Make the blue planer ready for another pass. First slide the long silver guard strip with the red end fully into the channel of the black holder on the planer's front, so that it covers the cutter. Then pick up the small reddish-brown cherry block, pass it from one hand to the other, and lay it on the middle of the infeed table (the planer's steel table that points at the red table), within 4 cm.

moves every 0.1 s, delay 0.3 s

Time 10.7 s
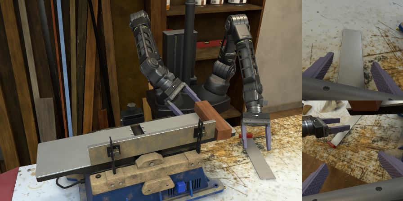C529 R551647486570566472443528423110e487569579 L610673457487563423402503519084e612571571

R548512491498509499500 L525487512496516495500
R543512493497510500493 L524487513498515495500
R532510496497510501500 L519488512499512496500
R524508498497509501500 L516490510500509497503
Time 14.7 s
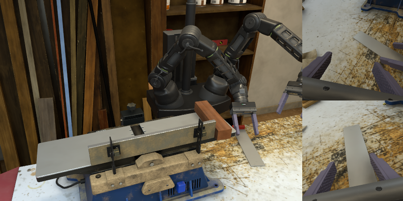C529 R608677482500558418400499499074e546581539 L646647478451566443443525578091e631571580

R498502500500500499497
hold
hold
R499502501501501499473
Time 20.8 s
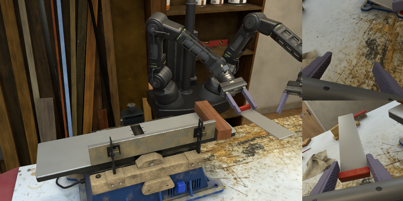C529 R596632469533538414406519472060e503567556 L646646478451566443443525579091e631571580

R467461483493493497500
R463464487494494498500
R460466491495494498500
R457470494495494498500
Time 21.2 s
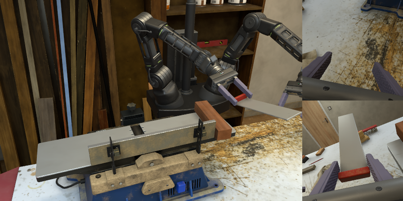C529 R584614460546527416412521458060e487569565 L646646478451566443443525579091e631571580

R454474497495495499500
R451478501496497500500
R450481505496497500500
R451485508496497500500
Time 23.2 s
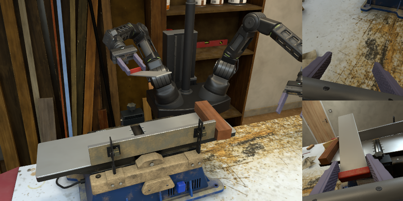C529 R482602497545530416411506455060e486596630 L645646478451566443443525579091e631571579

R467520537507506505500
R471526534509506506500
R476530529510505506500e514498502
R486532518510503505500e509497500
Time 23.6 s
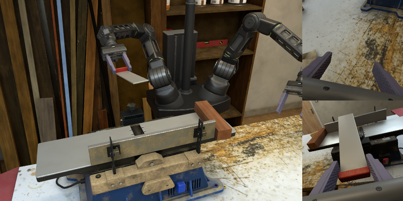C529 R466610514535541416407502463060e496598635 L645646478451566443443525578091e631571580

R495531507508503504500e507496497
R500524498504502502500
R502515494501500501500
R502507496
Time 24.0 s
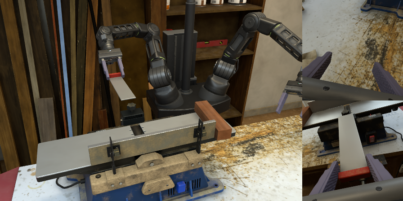C529 R459624523526556421405500469060e501596635 L645646478451566443443525578091e631571580

hold
R500499500
hold
hold
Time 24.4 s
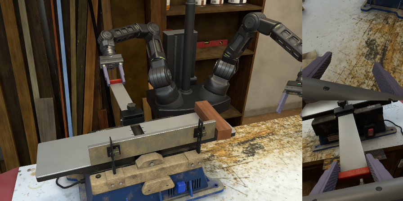C529 R460628521525557422405499469060e501596635 L645646478451566443443525578091e631571580

hold
hold
R501499499
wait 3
R502498496499500499500
R504498492
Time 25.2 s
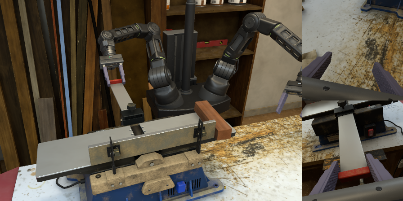C529 R460628521525557422405499469060e501596635 L645646478451566443443525578091e631571580

R504499491500499499500
R504499492
R503500492
R503500493
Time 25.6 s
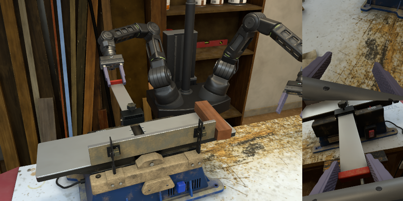C529 R461628518526557422405500468060e500594633 L645646478451566443443525578091e631571580

R502500496
hold
hold
hold
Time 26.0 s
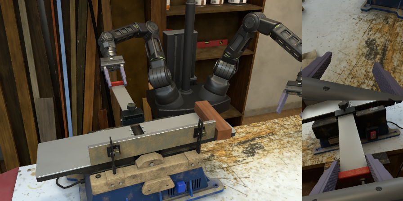C529 R462628515527557422405501468060e499593632 L645646478451566443443525578091e631571580

hold
R502500493499500500500
R505500485
R509500476e490494492
R512499468499500500500e486491487
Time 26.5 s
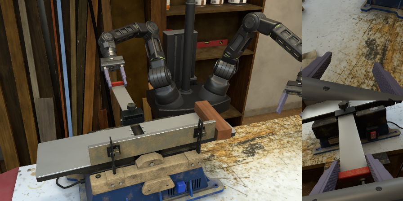C529 R463628514527557422405500468060e498593632 L645646478451566443443525578091e631571580

R514499461e484486481
R515499457e482483476
R516499455e482483472
R517498455e483483468
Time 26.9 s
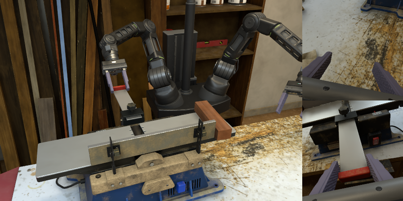C529 R467629500526557422405500468060e492588625 L645646478451566443443525578091e631571580

R516498455e485484466
R515498457500501501500e487485464
R513499463
R511499471
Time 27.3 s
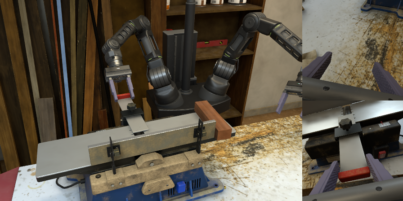C529 R474628479526557422405500468060e485580611 L645646478451566443443525578091e631571580

R508499481
R505499488500500500510
R502499495500500500508
R500499499
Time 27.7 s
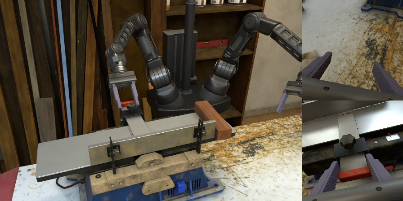C529 R479629466525558422405500469060e482576600 L645646478451566443443525578091e631571580

hold
hold
hold
R500499502
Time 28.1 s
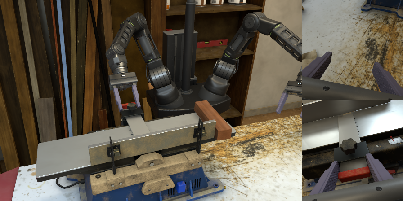C529 R479629464526558423405500469061e482575598 L645646478451566443443525578091e631571580

R498499506
R497500510
R496500511
R497500510
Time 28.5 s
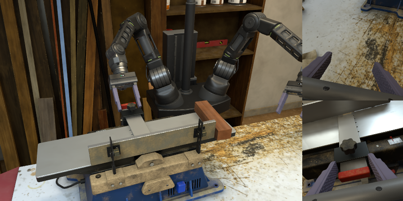C529 R479628465525558422405500469068e482575599 L645646478451566443443525578091e631571580

hold
R500499502
R500499501500499500484
hold
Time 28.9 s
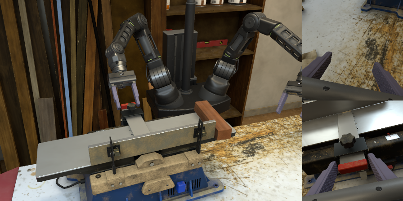C529 R478629469525558422405500469068e482576602 L645646478451566443443525578091e631571580

hold
hold
hold
hold
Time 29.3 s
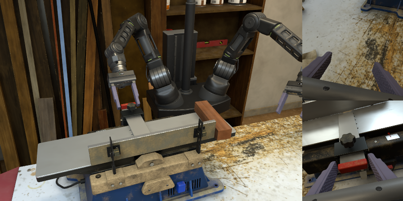C529 R478628469526558423405500468067e482576602 L645646478451566443443525578091e631571580

R500500500
R502500496
R503500492500501500490
R504500491
R503500492
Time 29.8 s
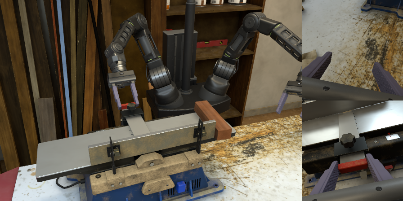C529 R478628468526558423405500468060e482576601 L645646478451566443443525578091e631571580

R502500495
hold
hold
R501499498
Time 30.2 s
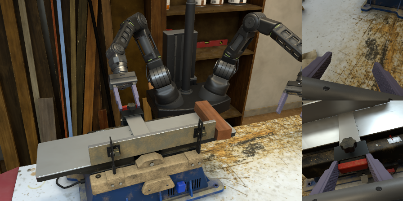C529 R479628465525558423405500469060e482575598 L645646478451566443443525578091e631571580

hold
hold
R501500500
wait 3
R500500500
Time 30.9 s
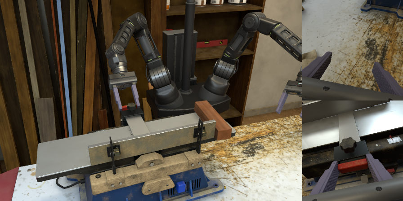C529 R479629465525558422405500469060e482575599 L645646478451566443443525578091e631571580

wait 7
R500500501500500500514
hold
hold
hold
hold
hold
R500498501 L499499501499500500500
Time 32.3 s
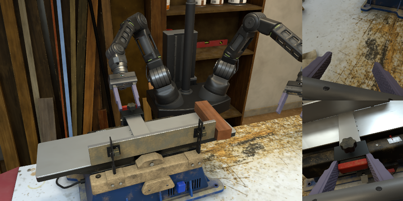C529 R479629465525558422405500469070e482575599 L645646478451566443443525578091e631571580

R499492505499497501500 L493498497498498502500
R499486510497493503503 L484496492497495504500
R502483514496489505500 L473493488495491506500
R506481517495486506506 L465490485493488508500
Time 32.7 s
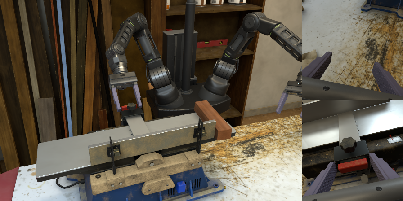C529 R479628465526558423405499468074e482575600 L645646478451565442443526578091e631571580

R511483516494484506500 L460487484493486508500
R516486513494483505508 L458484484494485508500
R518489511495483505500 L456481486495484508500
R520490510495483505500 L456478488496484508500
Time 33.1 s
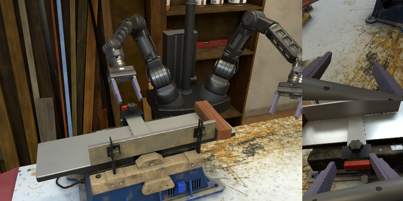C529 R481621472535555424413489452079e479579605 L632643472454555430429525566091e633569591

R521490509495483505500 L457475490498484507500
R521491509495484504505 L459474493499485506500
R517494507496487503500 L468478496499488505500
R512496505497491502500e491504496 L479484498499492503500
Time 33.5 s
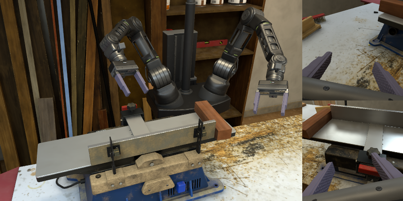C529 R489616476550553431430478432082e474582605 L612634466466545417413519546091e635569600

R510496503498493502500e493503496 L485487499500494502500
R509496504498493502500e495502496 L486488500500494502500
R509496504498493502500e496502496 L484488500500494502500
R514494506497490503503e494502494 L474482499501491503500
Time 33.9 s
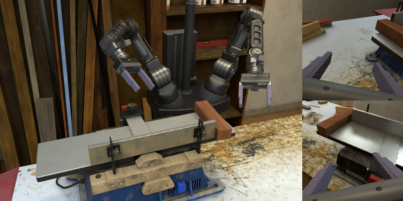C529 R496613478559552438444471422087e470584603 L599626464478543412406513530091e634569601

R519492507496486504500 L463477499502488504500
R520491509495483504500 L457477500502486504500
R520491510495483504500 L455480501503485505500e474494478
R518491510495484504500 L453486501504486504500
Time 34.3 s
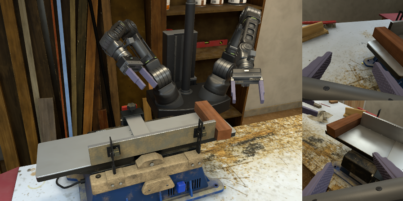C529 R501611481565552445457465417087e468585601 L589619464487544411402509518091e629568598

R516490510496484504500 L453493500505486504500
R512491508497487503500 L452498501505487503500
R508494506498491502500 L457504501505487502500
R505496504 L466507501504490501500
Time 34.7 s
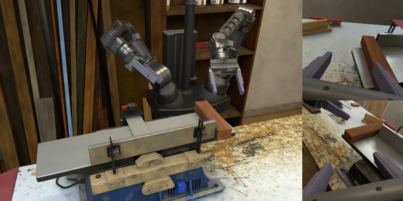C529 R509607484574553459482457412090e465584595 L568612464504549413400502497091e615566587

R503498502500499501500 L477507501503493501500
L490504501
L498501501500499500500
hold
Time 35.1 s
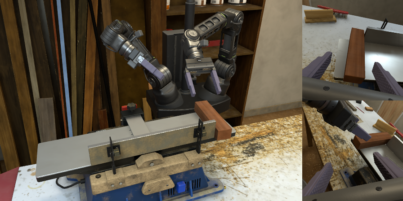C529 R512605486576555466493454411090e464584592 L550614464517555419402500479091e598568577

hold
hold
hold
hold
L503499500
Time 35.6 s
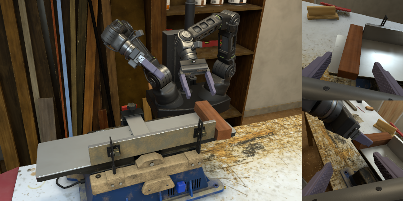C529 R512605486576555466493454411090e465584592 L548615465519556419403500477091e597569577

R502499501
hold
hold
hold
L503503494500500500493
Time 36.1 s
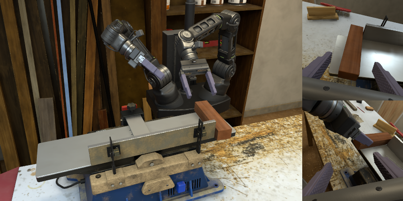C529 R512605486576555466493454411090e465584592 L549615464519556419403500477091e598569577

L505508487500500500483
R501500501 L507513480
L507516477500500500479
L506517480
L506518485500500500495
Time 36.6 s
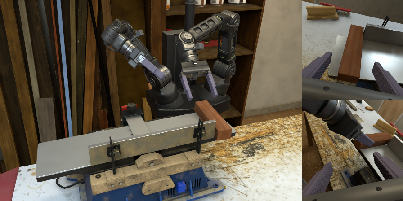C529 R512605486576555466493454411090e464584593 L550617460519556419403500477085e596570573

L504515489
L503511493
L502506497
hold
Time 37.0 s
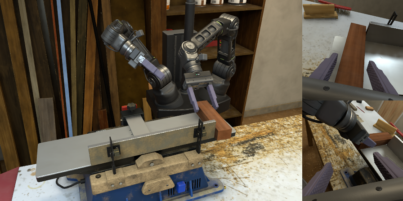C529 R512605486576555466493454411090e465584593 L552625451520556420403501477066e594573568

hold
L501499501499501500472
hold
L501499502500500500500
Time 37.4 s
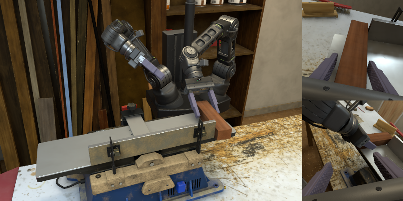C529 R512605486576555466493454411090e465584593 L552628450519556420403500477066e594573567

hold
L500499501
hold
hold
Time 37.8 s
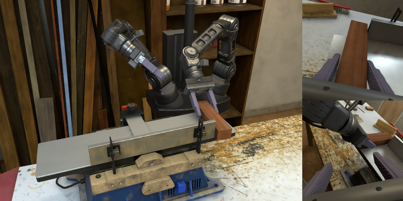C529 R512605486576555466493454411090e464584593 L552628450519556419403500477050e594573568

hold
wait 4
L503488502500499500500
L506475503499499500500
L511463502495502499500
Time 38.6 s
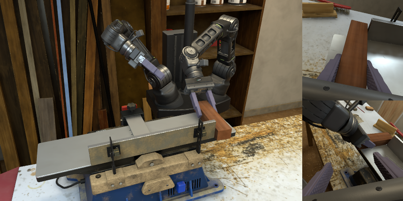C529 R512605486576555466493454411090e464584593 L552628450519556419403500477050e594573567

L513456501491505496500
L512458497489509495500e514491519
L508466492488512495500
L505476489489513495500
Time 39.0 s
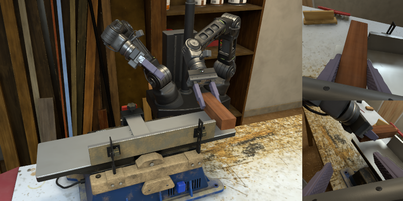C529 R512605486576555466493454411090e464584593 L556613450518550415402501480050e599570572

L501483488490514495500
L498489488492515495500
L496493490493516495500
L495497493494517495500
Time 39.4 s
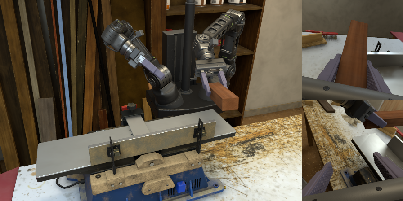C529 R512605486576555466493454411090e464584593 L558602445503534406400507500050e605568577

L494499495496517494500
L494501498497517494500
L494502501497517495500
L496503504498517495500
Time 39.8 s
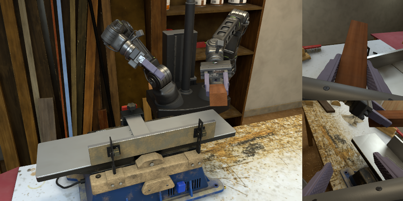C529 R512605486576555466493454411090e464584593 L555601441480527406405517525050e610568577

L497504507499517494500
L499504510499517494500
L501503512499517494500
L502503515498517494500
